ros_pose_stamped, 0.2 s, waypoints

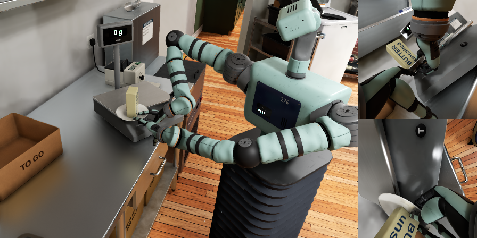R 367 -446 1010, 80 -59 11, 11 -3 -99, 4, tips 11 32 104, 17 47 105, 3 49 105. L 378 -365 963, 5 -57 -82, -26 79 -56, 81, tips 13 11 103, 19 -99 100, 4 -126 89. Camera 915 535 1701, -52 -67 -53, -82 57 8
right_pose: {position: {x: 0.3667, y: -0.4455, z: 1.0102}, orientation: {x: -0.291, y: 0.601, z: -0.658, w: 0.348}}
right_gripper: {position: 0.0036}
right_thumb: {thumb_x: 0.0113, thumb_y: 0.0318, thumb_z: 0.1035}
right_index: {index_x: 0.0173, index_y: 0.0470, index_z: 0.1052}
right_middle: {middle_x: 0.0026, middle_y: 0.0489, middle_z: 0.1046}
left_pose: {position: {x: 0.3777, y: -0.3655, z: 0.9632}, orientation: {x: 0.133, y: -0.945, z: 0.298, w: 0.015}}
left_gripper: {position: 0.0806}
left_thumb: {thumb_x: 0.0128, thumb_y: 0.0106, thumb_z: 0.1031}
left_index: {index_x: 0.0188, index_y: -0.0987, index_z: 0.0998}
left_middle: {middle_x: 0.0038, middle_y: -0.1259, middle_z: 0.0885}

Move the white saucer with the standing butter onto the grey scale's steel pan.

right_pose: {position: {x: 0.3666, y: -0.4454, z: 1.0110}, orientation: {x: -0.291, y: 0.600, z: -0.659, w: 0.349}}
right_gripper: {position: 0.0000}
right_thumb: {thumb_x: 0.0166, thumb_y: 0.0569, thumb_z: 0.0914}
right_index: {index_x: 0.0164, index_y: 0.0270, index_z: 0.0956}
right_middle: {middle_x: 0.0035, middle_y: 0.0395, middle_z: 0.1003}
left_pose: {position: {x: 0.3776, y: -0.3653, z: 0.9636}, orientation: {x: 0.133, y: -0.945, z: 0.298, w: 0.015}}
left_thumb: {thumb_x: 0.0127, thumb_y: 0.0103, thumb_z: 0.1033}
left_index: {index_x: 0.0188, index_y: -0.0990, index_z: 0.1003}
left_middle: {middle_x: 0.0030, middle_y: -0.1267, middle_z: 0.0888}
